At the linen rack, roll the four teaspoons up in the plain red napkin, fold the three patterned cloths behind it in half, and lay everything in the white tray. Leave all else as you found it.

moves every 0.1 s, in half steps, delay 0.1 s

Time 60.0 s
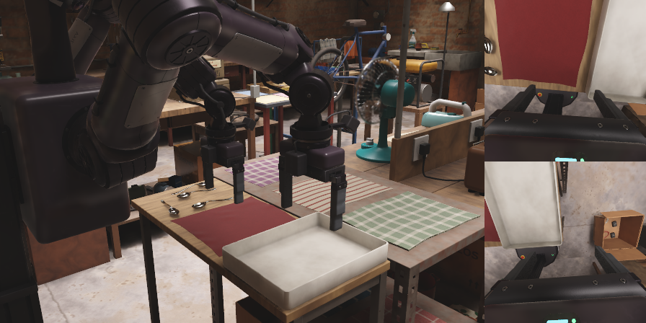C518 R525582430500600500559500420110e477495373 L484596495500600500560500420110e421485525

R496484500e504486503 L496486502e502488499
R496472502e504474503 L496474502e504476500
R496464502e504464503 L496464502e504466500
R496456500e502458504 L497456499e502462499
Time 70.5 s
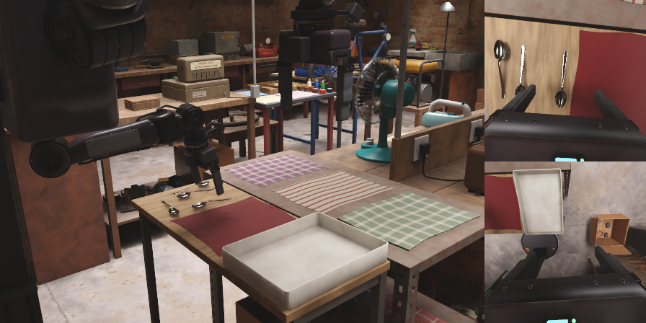C518 R525536431501600501565500424110e478450373 L469614555517598512559500419110e378574514

R507514512506474494500e514518492
R508516514506472494500e514518492
R508516518508466493500e518522492
R510518522509462491500e518526490
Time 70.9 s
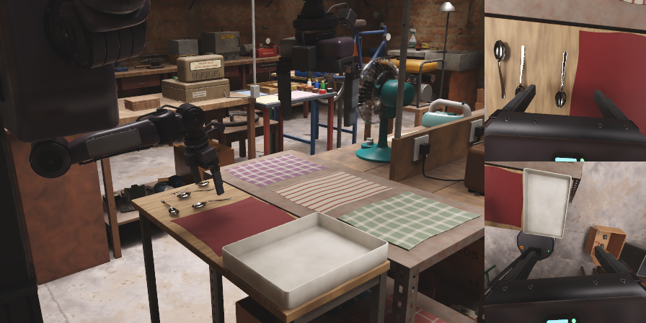C518 R527540434503600506578501437110e481454371 L469614555517598512559500419110e378574514

R511520524508460489500e519528489
R511522528508458486500e520532491
R512522530508454486500e522536490
R513522532509452484500e522540490
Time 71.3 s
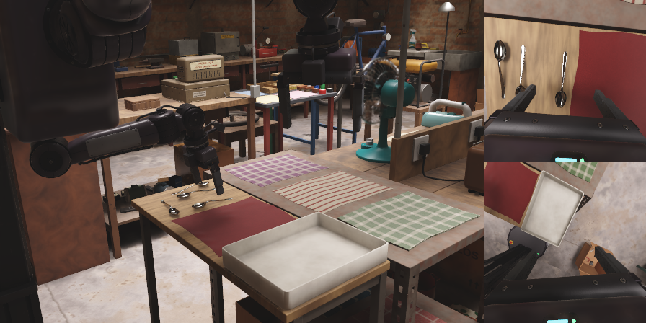C518 R530545439508599514593497464110e484460368 L469614555517598512559500419110e378574514

R513522536510452481500e521542488
R511524537509450479500e519542489
R511522540507448476500e520548491
R510520543508446473500e520554491
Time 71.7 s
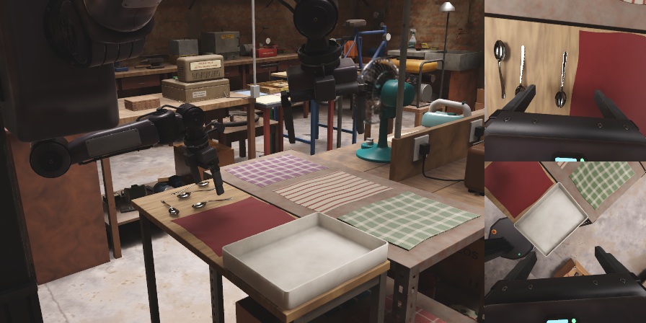C518 R534550447514596525599485501110e489469365 L469614555517598512559500419110e378574514

R511518544509448470500e517558489
R512518546508448468500e517556493
R510516547506448465500e515560494
R509514545503450464500e513562495
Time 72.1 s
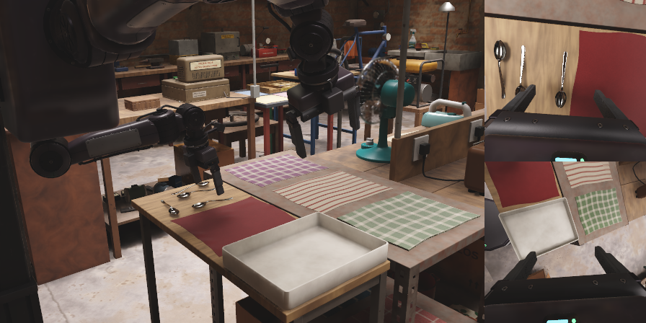C518 R537555457522590538585464538110e493482363 L469614555517598512559500419110e378574514

R507512546502452462500e512564498
R508510544500456459500e508566498 Le504500503
R507506542499458457500e504568500 Le503500501
R506506540498460455500e501570502
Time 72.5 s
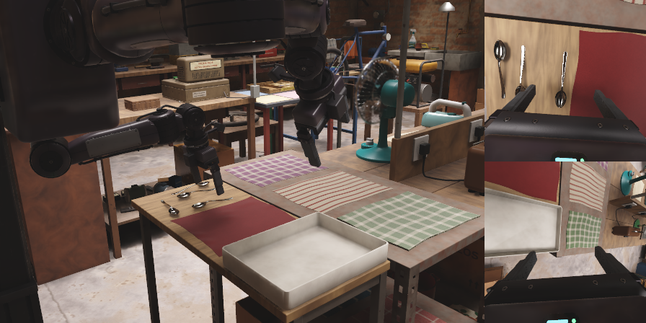C518 R540558467531582549552442563110e495496363 L469614555517598512559500419110e378574514

R508506539496464456500e498572505 Le506500506
R509502536494468455500e495574507
R511502533491474455500e493576516
R511510528488478458500e491584516
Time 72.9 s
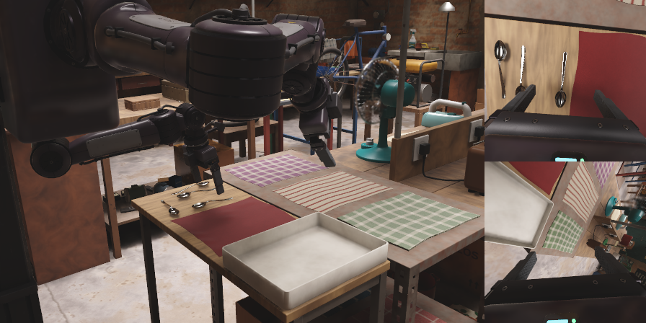C518 R543559476542571557511434574110e495511364 L470614555517598512559500419110e378574515

R514510525487484459500e485586522
R515516519484492463500e478592526 L498498501
R514524513482500471500e473594533
R510534506482506480500e467592539
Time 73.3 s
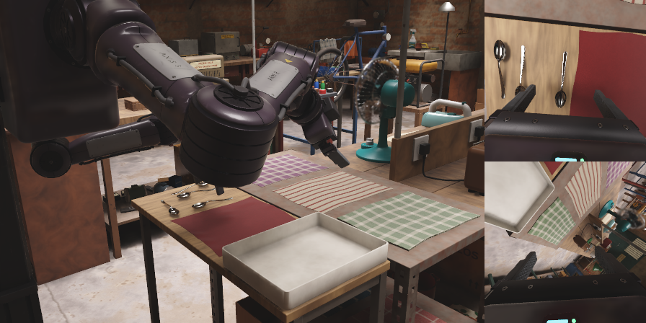C518 R546563482555562556483443580110e491530368 L469614555517598512559500419110e378574515

R505542502482510487500e462588544
R498550496479512495500e461582549
R489554497479512503500e458574553
R481554499480512509500e456566554
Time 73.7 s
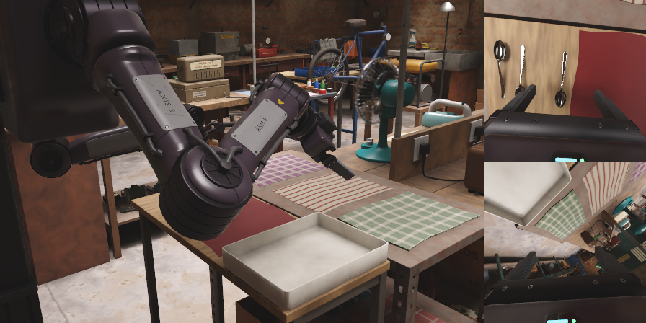C518 R548572482564564543484457589110e483549377 L470614555517598512559500419110e378574515

R475552500483514511500e456558556
R471550502488516516500e457552555
R472544507493518520500e460546561
R474536510498522522500e463538561
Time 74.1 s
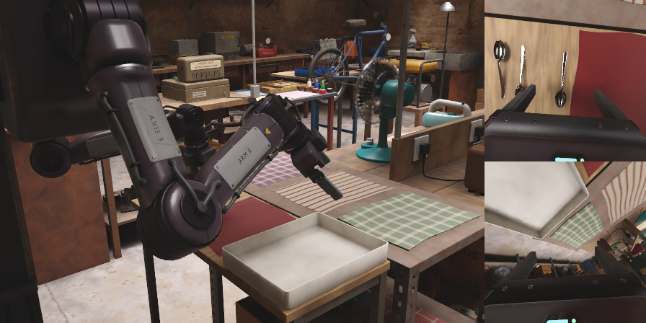C518 R543585482561574527497468595110e473563389 L469615555517598512559500419110e378574515

R475534514505528525500e467532560
R476530515510532526500e471526559
R478524519514534525500e474520556
R479522521515536524500
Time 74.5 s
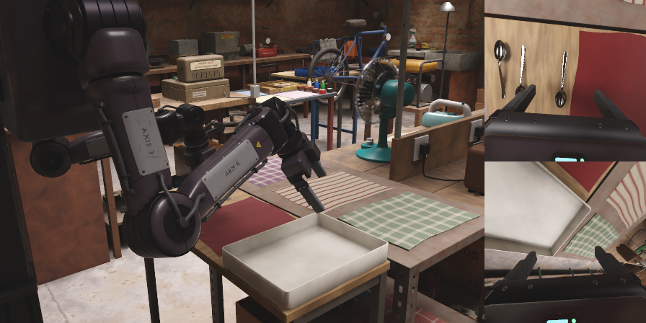C518 R538593485550584518522467592110e464570402 L469614555517598512559500419110e378574515

R479518521515536524500
R481516520515534524500
R481514520514532522500
R481512520513528520500
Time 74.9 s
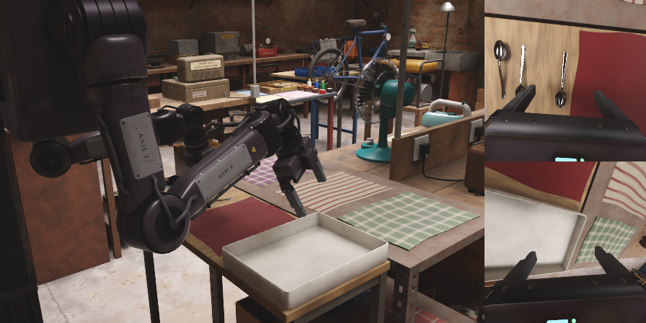C518 R534597490538591516552464578110e459573413 L469614555517598512559500419110e378574515

R483510519511524517500
R484508516508522514500
R486506512507518512500
R489504509506512511500
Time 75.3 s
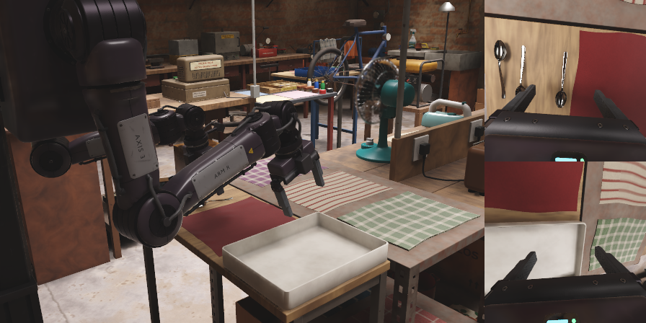C518 R531600494529594517571467562110e456574421 L469614555517598512559500419110e378574515

R491502505504508507500
R495500503
hold
R499498498
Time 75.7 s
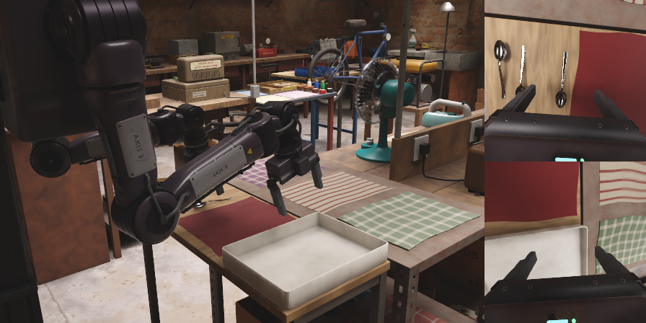C518 R529601496525595518577469556110e454574424 L469614555517598512559500419110e378574515

hold
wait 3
R497498499
R496498497
R496498497
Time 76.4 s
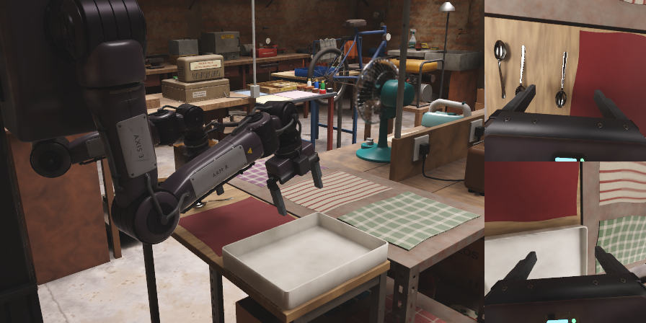C518 R529601496525595518577469556110e454574424 L469614555517598512559500419110e378574515

hold
hold
L498508501497500504483
L499518503495500507466
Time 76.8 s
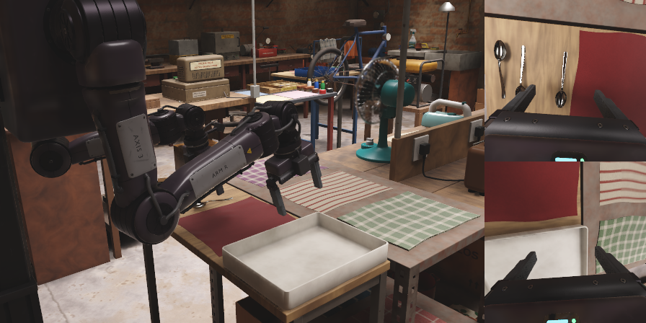C518 R529601495525595518577469556110e454574423 L469615555516598512559500419110e378574515

L502520504495500507500
L501520502495500507460
L501518502495500507460
L499516503496500505460
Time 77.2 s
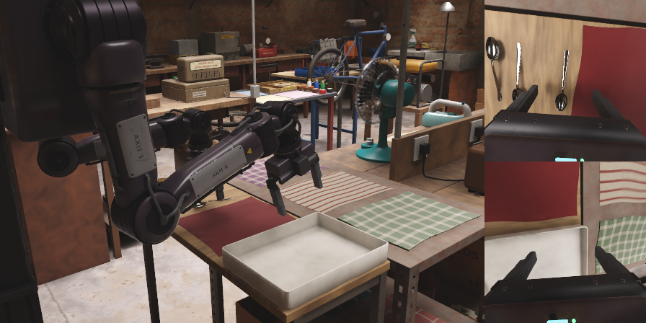C518 R529601495525595518577469557110e454574424 L470620556510599508559500419095e382574515

R497498499 L499516503496500505460
L500514500497500506460
L500512500497500506460
L498514501496500505473
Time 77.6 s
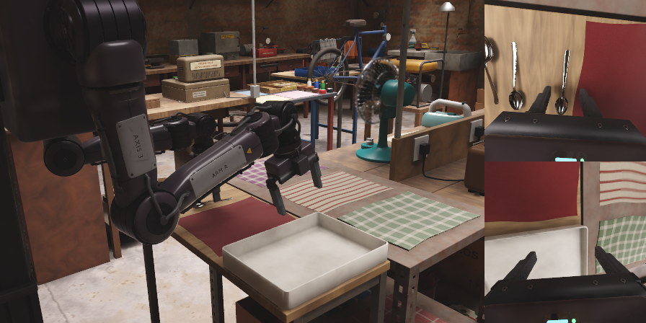C518 R529601495525595518577469556110e454574423 L470623557506600505559500419046e385574515

L498514501496500505500
L500510500497500504500
L500508500497500504500
L499510498497500504500
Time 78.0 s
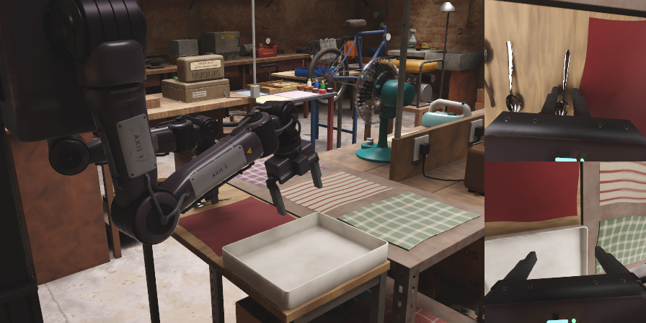C518 R529601495525595518577469556110e454574423 L470626557502600502559500419026e388574516

L499510498
L500508500498500501500
hold
hold
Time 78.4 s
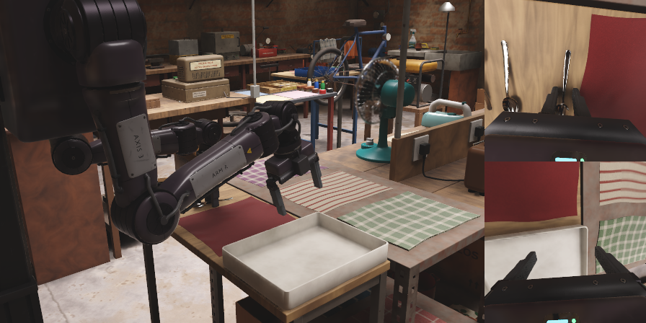C518 R529601495525595518577469556110e454574423 L471628557500600500559500419026e390573516

L497498499
hold
L497498499500500500493
L496498502
L495498503500500500486
hold
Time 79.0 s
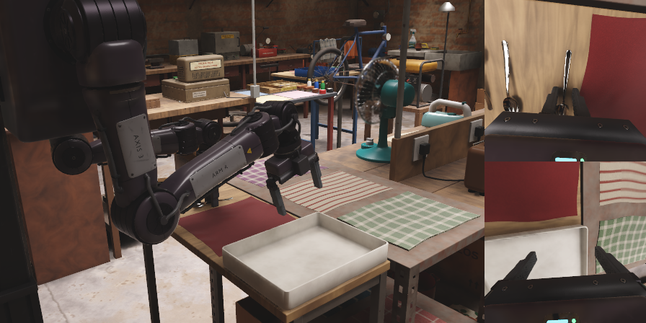C518 R529601495525595518577469556110e454574423 L470628558500600500559500419018e390573516

L496498502
L498498501500500500497
hold
hold
